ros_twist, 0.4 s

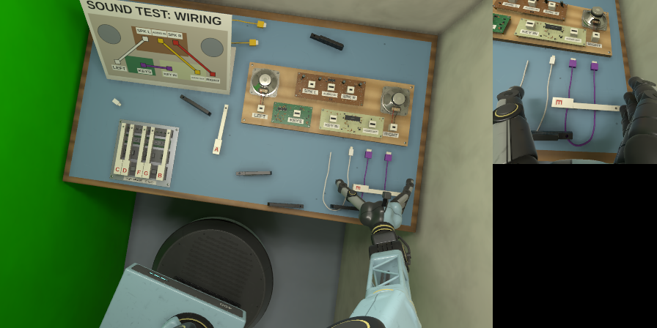R 659 -344 73, 66 14 -74, 30 -95 9, 152, tips 0 -104 169, 30 101 172, 0 102 172, -30 102 172. Base. Camera 500 14 1205, 6 3 -100, 39 -92 -1

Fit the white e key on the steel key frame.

twist: {linear: {x: 0.019, y: -0.078, z: -0.016}, angular: {x: -0.04, y: 0.12, z: 0.13}}
gripper: {position: 0.152}
thumb: {thumb_x: 0.000, thumb_y: 0.000, thumb_z: 0.000}
index: {index_x: 0.000, index_y: 0.000, index_z: 0.000}
middle: {middle_x: 0.000, middle_y: 0.000, middle_z: 0.000}
ring: {ring_x: 0.000, ring_y: 0.000, ring_z: 0.000}
cmd_vel: {linear: {x: 0.000, y: 0.000}, angular: {z: 0.000}}
